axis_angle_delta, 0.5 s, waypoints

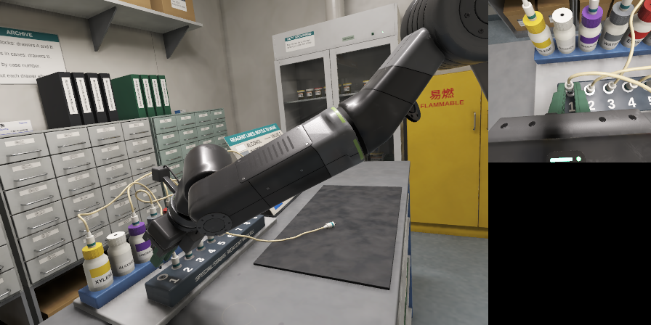R 763 184 97, 67 0 -74, 0 -100 0, 14. Base. Camera 331 519 356, 53 -82 -19, -85 -52 -13

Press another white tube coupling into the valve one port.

position: -0.1 0.0 -1.9; gripper: 0.0
base: 0.0 0.0 0.0
